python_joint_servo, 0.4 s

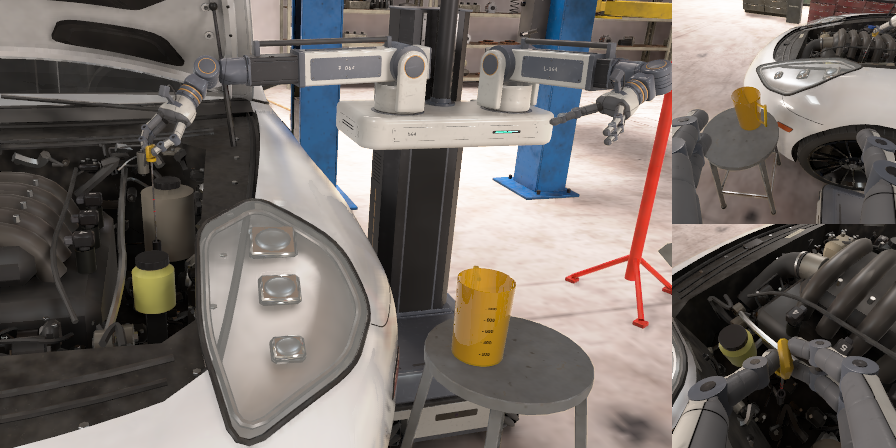R joints 87 88 107 37 -51 32, 203 -835 953, 51 -57 -65, -70 -71 7, 4, tips 0 -10 145, 12 11 146, -12 12 146. L joints 17 93 22 65 -95 1, 521 84 1052, 20 -89 -42, -97 -22 1, 126, tips 0 75 145, 12 -74 147, -12 -74 147. Torso joints 625. Camera 1717 -826 1330, -90 26 -35, 27 96 4
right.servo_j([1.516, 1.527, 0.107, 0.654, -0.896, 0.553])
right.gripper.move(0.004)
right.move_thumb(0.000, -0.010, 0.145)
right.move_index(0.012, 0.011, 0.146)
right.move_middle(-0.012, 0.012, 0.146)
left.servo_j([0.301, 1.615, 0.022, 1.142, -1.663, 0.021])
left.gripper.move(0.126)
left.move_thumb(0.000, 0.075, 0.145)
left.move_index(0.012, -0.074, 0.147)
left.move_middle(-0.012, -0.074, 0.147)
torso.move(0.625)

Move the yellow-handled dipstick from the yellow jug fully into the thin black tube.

right.servo_j([1.515, 1.377, 0.117, 0.739, -0.782, 0.425])
right.gripper.move(0.000)
right.move_thumb(0.000, 0.008, 0.136)
right.move_index(0.012, -0.006, 0.138)
right.move_middle(-0.012, -0.006, 0.138)
